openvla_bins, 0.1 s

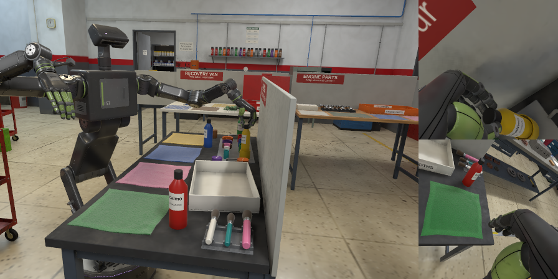R -505 -91 974, -4 97 26, 78 19 -59, 96, tips 15 -12 123, 21 106 124, 4 106 125, -13 107 122, -28 104 102. L 196 -73 1459, -2 97 25, -99 -6 13, 17, tips 15 -27 124, 22 -60 125, 4 -60 125, -12 -54 122, -27 -56 109. Base. Camera 481, 4 -97 -25

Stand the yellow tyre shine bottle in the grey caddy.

128 128 128 128 128 128 255 128 128 128 128 128 128 128 128 128 128 128 128 128 128 128 128 131 129 128 128 128 7 128 128 128 128 128 128 128 128 128 128 128 128 128 128 128 128 128 128
